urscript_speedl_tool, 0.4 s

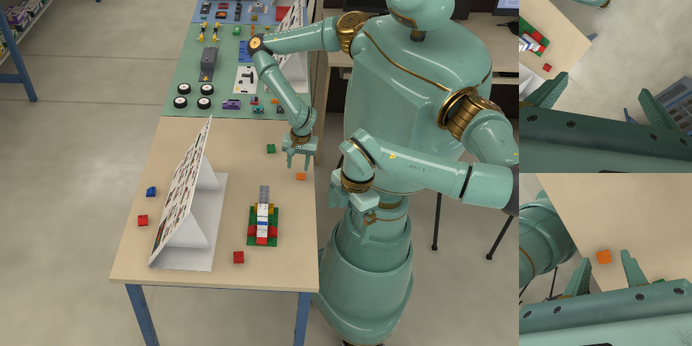R 135 1124 1182, 0 100 0, -98 0 19, 47. L 204 838 701, 0 100 0, 47 0 -88, 110. Base. Camera 1213, 0 70 71, 100 0 0

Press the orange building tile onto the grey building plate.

speedl(in_tool([-0.071, -0.022, 0.090, 0.00, 0.01, 0.06]), a=5) # right
rq_move(147) # right
speedl(in_tool([0.000, 0.000, 0.000, 0.00, 0.00, 0.00]), a=5) # left
rq_move(0) # left
set_base([0.000, 0.000, 0.000])
